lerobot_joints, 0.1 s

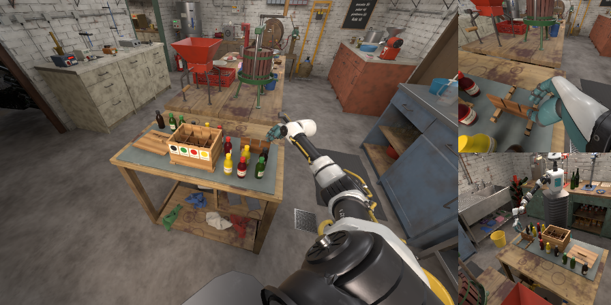R joints 20 56 70 57 -47 43, 532 -630 133, 44 37 -82, 65 -76 0, 17, tips 15 31 124, 24 63 126, 7 62 126, -10 40 66, -22 39 60. Torso joints 356. Base. Head -35 40. Camera 76 -54 664, 61 -43 -67, -57 -82 1
{"j1.pos": 19.6, "j2.pos": 56.1, "j3.pos": 69.7, "j4.pos": 57.2, "j5.pos": -46.7, "j6.pos": 42.9, "grip.pos": 18, "thumb_x.pos": 14.8, "thumb_y.pos": 30.7, "thumb_z.pos": 124.2, "index_x.pos": 24.1, "index_y.pos": 62.9, "index_z.pos": 125.6, "middle_x.pos": 6.8, "middle_y.pos": 62.3, "middle_z.pos": 125.7, "ring_x.pos": -10.0, "ring_y.pos": 40.2, "ring_z.pos": 66.2, "little_x.pos": -21.6, "little_y.pos": 39.2, "little_z.pos": 59.7, "t1.pos": 355.5, "forward.pos": 0.0, "left.pos": 0.0, "turn_left.pos": 0.0, "pan.pos": -34.5, "tilt.pos": 40.5}

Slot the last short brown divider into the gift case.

{"j1.pos": 19.8, "j2.pos": 54.3, "j3.pos": 67.4, "j4.pos": 56.8, "j5.pos": -45.1, "j6.pos": 40.9, "grip.pos": 10, "thumb_x.pos": 14.8, "thumb_y.pos": 35.7, "thumb_z.pos": 124.2, "index_x.pos": 24.1, "index_y.pos": 56.9, "index_z.pos": 125.6, "middle_x.pos": 6.8, "middle_y.pos": 56.3, "middle_z.pos": 125.7, "ring_x.pos": -10.0, "ring_y.pos": 40.3, "ring_z.pos": 65.5, "little_x.pos": -21.2, "little_y.pos": 39.3, "little_z.pos": 59.1, "t1.pos": 355.5, "forward.pos": 0.0, "left.pos": 0.1, "turn_left.pos": 0.0, "pan.pos": -34.5, "tilt.pos": 40.5}
